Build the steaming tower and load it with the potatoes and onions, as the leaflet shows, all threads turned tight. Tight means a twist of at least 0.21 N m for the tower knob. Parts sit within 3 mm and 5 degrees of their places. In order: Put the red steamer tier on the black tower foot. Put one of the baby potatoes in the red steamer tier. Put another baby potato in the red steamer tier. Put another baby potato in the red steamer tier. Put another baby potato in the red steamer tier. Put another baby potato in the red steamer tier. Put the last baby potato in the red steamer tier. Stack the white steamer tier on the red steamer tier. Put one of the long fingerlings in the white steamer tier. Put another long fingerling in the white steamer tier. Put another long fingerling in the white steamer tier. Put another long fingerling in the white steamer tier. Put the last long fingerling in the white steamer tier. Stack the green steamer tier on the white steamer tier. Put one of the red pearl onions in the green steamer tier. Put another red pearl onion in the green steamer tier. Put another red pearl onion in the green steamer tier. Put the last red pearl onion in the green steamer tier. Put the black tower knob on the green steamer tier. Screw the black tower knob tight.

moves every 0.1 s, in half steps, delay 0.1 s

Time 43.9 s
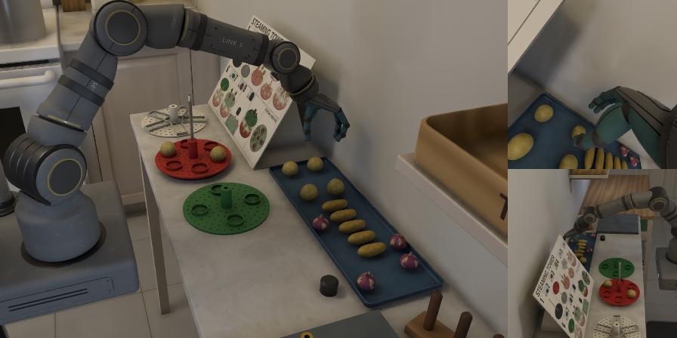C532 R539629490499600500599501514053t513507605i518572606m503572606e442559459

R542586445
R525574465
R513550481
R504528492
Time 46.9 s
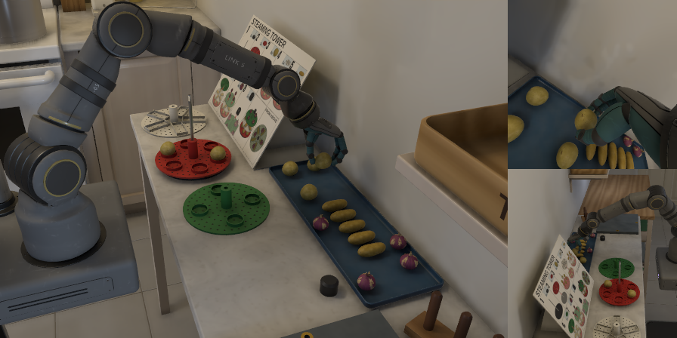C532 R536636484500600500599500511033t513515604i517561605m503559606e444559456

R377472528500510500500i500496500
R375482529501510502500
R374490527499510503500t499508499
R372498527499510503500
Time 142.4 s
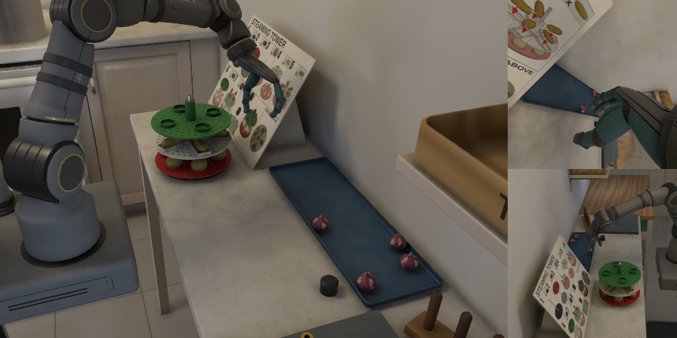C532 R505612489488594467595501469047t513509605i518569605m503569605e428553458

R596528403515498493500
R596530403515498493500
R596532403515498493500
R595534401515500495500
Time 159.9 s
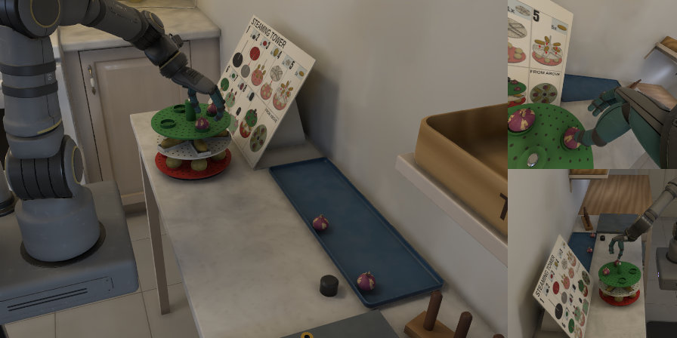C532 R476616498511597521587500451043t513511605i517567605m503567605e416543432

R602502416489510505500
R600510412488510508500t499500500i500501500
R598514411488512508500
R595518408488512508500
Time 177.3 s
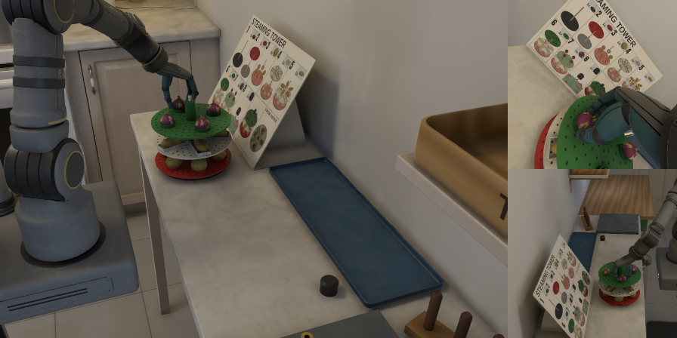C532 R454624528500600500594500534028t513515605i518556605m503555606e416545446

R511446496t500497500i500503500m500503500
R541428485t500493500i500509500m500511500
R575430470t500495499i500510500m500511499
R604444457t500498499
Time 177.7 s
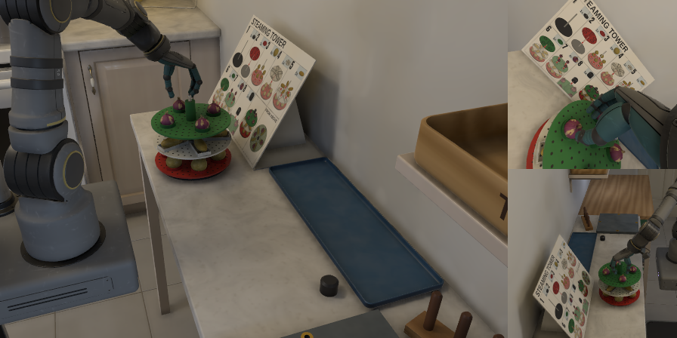C532 R458615527500600500594500534038t513511605i518562606m503561606e416545443

R616462447
R621480437t500501500
R618490430
R614498423
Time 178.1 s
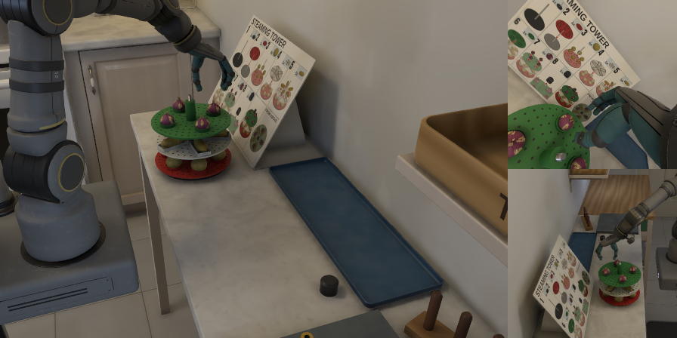C532 R477609518500600500594500534045t513510604i518568605m503568605e418544439

R610504417
R607508412
R604512409
R597514403500496500500
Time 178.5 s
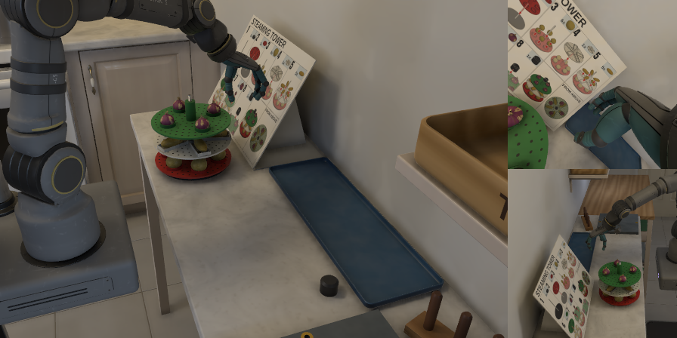C532 R496609504499600500594500534045t513511604i518568605m503568605e420544437

R592518398500492500500
R586520394499484498500
R579522392499478498500
R574524387499472498500
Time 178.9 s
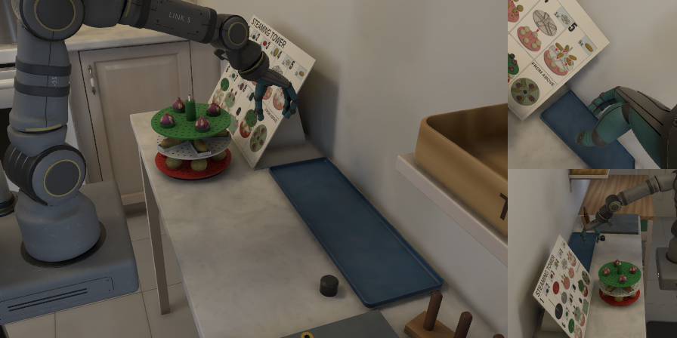C532 R512613486499600500592500539045t513511604i518568605m503568605e423544435

R569528384500468500500
R564530382500464500500
R557532380500462500500
R550532380499460498500
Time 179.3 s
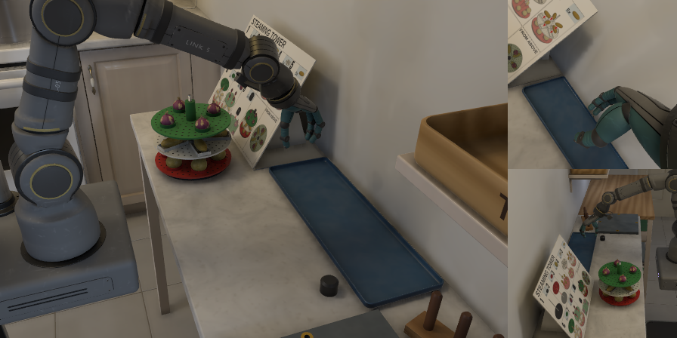C532 R523618466499600500583501556045t513511604i518568605m503568605e430545434

R545534377501460497500
R539538375501460497500
R532540373500460500500
R523544373500460500500
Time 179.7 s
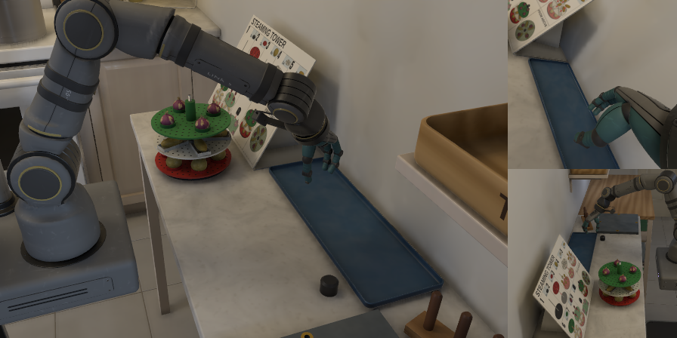C532 R531624444500600500568500573045t513511604i518568605m503568605e441549429

R518548375500462500500e570546462
R511554375500464500500
R506560379499466498500
R501568389499470498500
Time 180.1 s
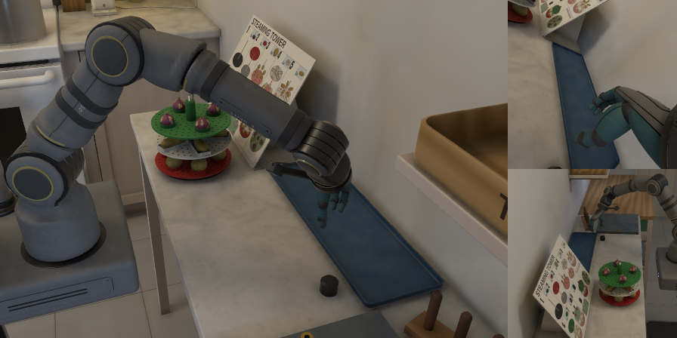C532 R533632423500600500549500587045t513511604i518568605m503568605e453556422

R496574405500474500500
R495568437498482501500
R497554463498488501500
R500532485
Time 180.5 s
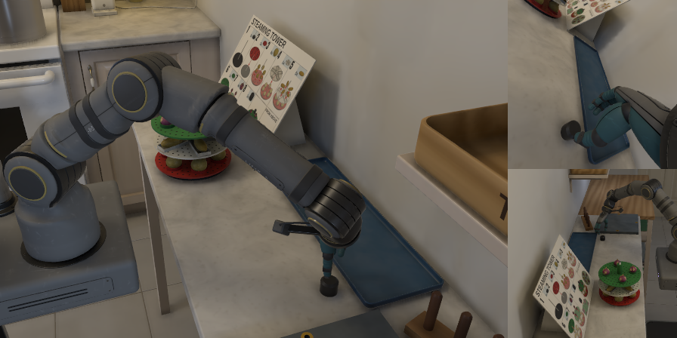C532 R533644407500600500536500593045t513511604i518568605m503568605e461566414

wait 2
R500500500500500500500
hold
R500502500t500503500i500497500m500497500
R500516500t500505500i500495500m500495500
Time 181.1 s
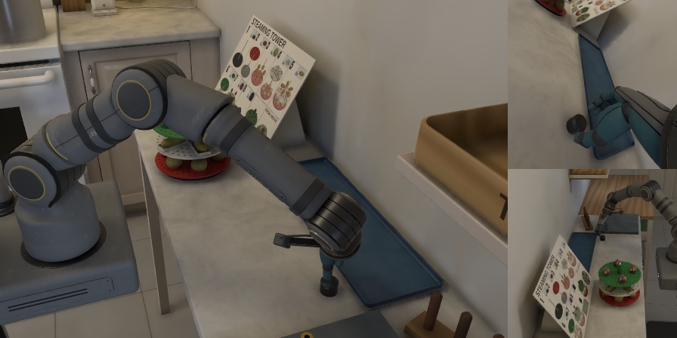C532 R533647406500600500535500594045t513511604i518568605m503568605e463569412

R501532502t500505500i500495500
R498540501t500505500i500495500m500495500
R498536501t500504500i500494500m500495500
R500524500t500504500m500495500
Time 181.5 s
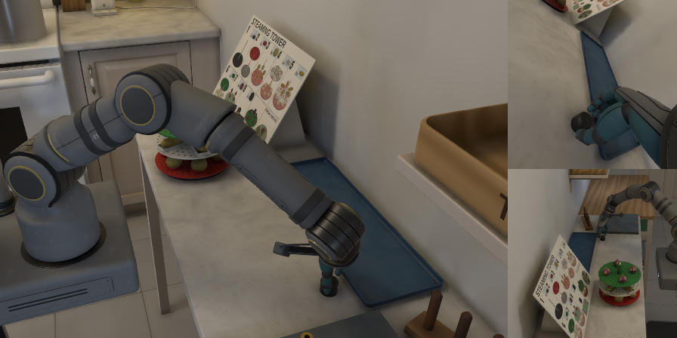C532 R533652406500600500535500594034t513516605i518562605m503562605e464570412

Rt500504500i500494500m500495500
Rt500504500i500494500m500495500
Rt500499500i500499500m500495500
Rt500501500i500498500m501500500
Rt500508498i500495498m500499499
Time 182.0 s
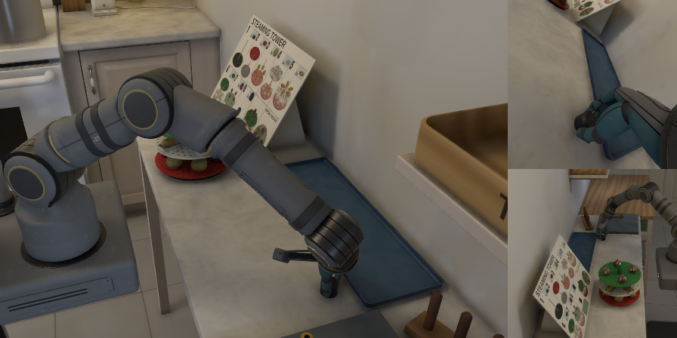C532 R533655406500600500535500594026t513518605i518557606m503556605e465571411

Rt501515497i500491498m500498499
hold
R500496500m500497499
R500488500i499490497
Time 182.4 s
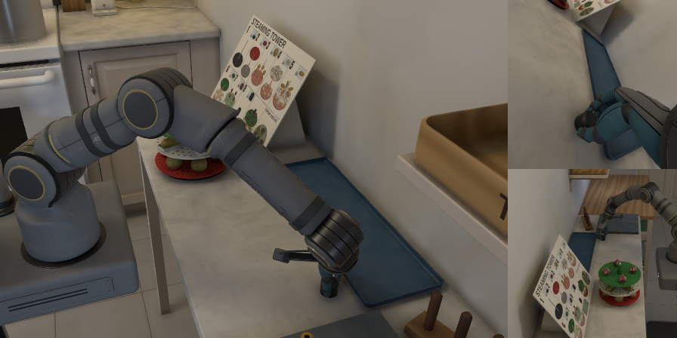C532 R533655406500600500535500594024t512519604i518556606m503556605e465571411

R499470503500496500500m500496499
R495448506500492500500t502513497
R484424524500482500500
R472408544500472500500t502514497
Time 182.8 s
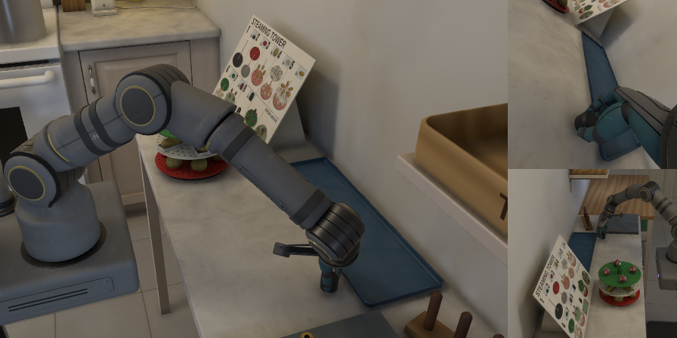C532 R533650407500600500533500594024t512519604i518556606m503556605e464570412

R458408567500462500500
R447416579500456500500t502515496i499489497
R445430584501454502500t502517495i499488496m501496498
R443438585501454502500
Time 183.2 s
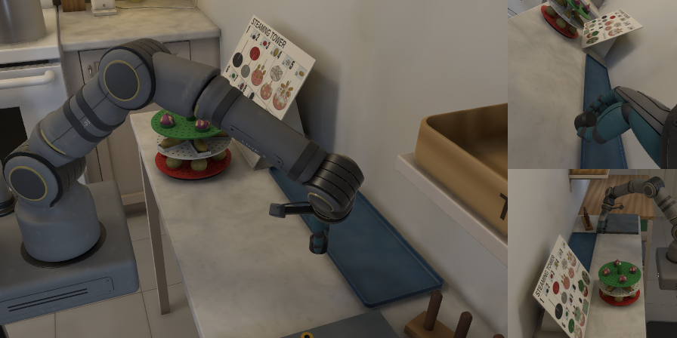C532 R526635416500600500514500599024t513519604i518556606m503556605e457561416

R446448584501454502500
R446454582500454500500t502516496
R447458579500454500500
R449460579501454502500
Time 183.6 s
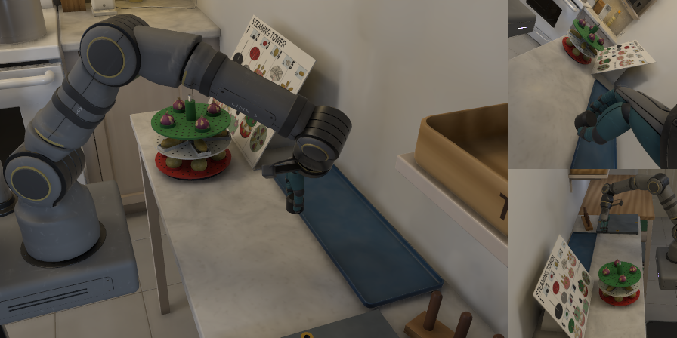C532 R517625431500600500486500599024t513520604i517556605m504556605e451555421

R450464576501456502500
R450466576501456502500
R450468576500456500500
R450468576500454500500
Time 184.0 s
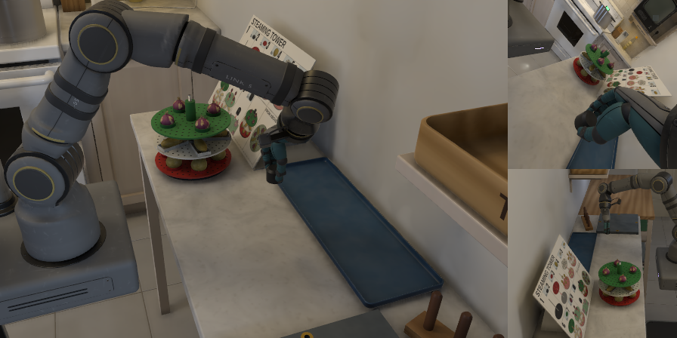C532 R508619444500600500460500592024t513520604i517556605m504556605e446552426

R452470574501454502500
R450470574501454502500
R450472576503454501500
R450472576502456499500
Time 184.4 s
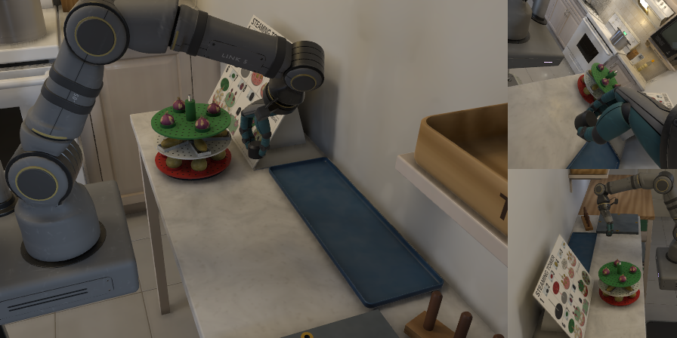C532 R499614458500600500437500577024t513520604i517556605m504556605e443550429

R450474576500456500500
R450474576500456500500
R449474579500454500500
R448474581501454502500e496504535
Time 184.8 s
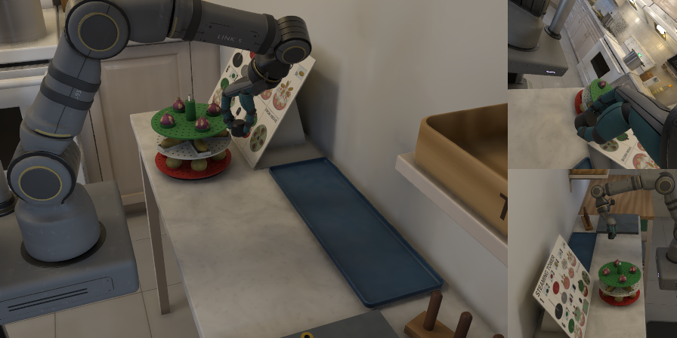C532 R491609471500600500418500557024t513520604i517556605m504556605e441549433

R445476584501454502500e499508538
R443478587501456502500
R442478589500456500500
R439480592500456500500
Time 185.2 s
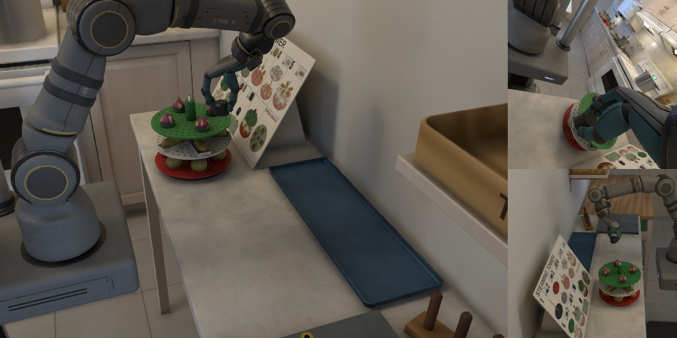C532 R481605486500600500406500533024t513520604i517556605m504556605e441551439

R434484598500456500500
R431488601503456501500
R436500597503462501500
R444512582503468501500
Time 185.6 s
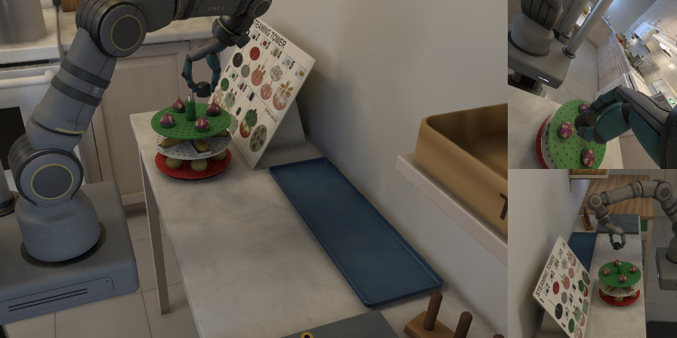C532 R470602503500600499400500506024t513520604i517556605m504556605e443554448

R465522555500478500500
R481522527
R496516508
hold
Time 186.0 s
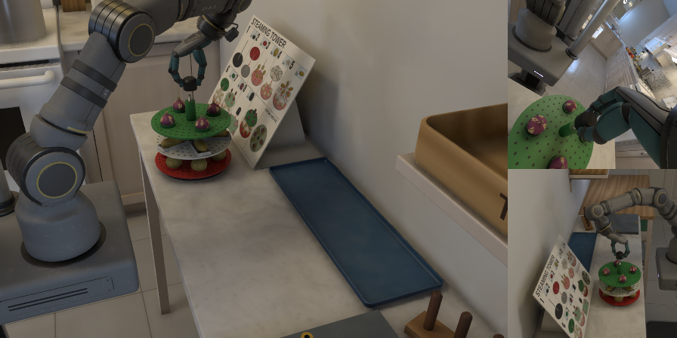C532 R462605515500600500400500491024t513520604i517556605m504556605e444559456

hold
hold
hold
R501502497
R499504498
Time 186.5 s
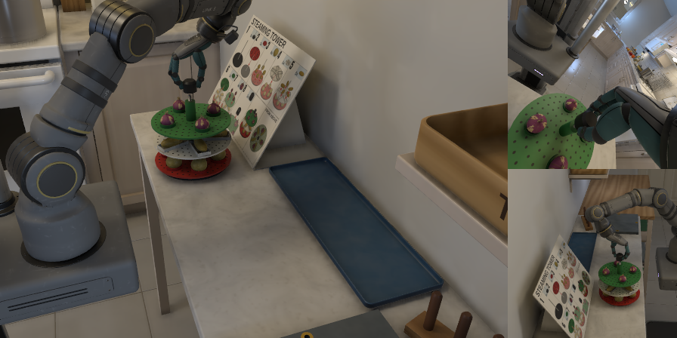C532 R462606515500600500400500491024t513520604i517556605m504556605e444559456

R499506498
hold
R501500497
hold
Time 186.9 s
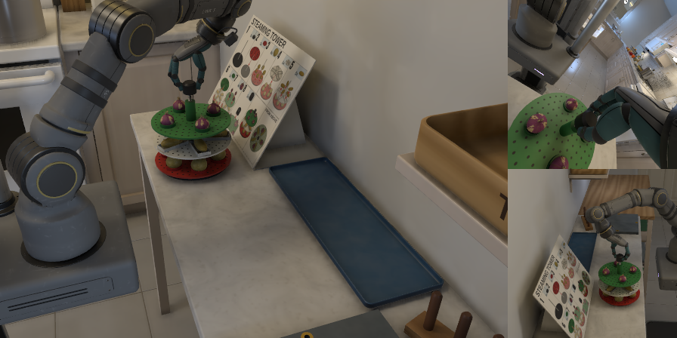C532 R462607515500600500400500491024t513520604i517556605m504556605e444559456

hold
R501502497
R501506497
R501512497
R501514497
R501516497
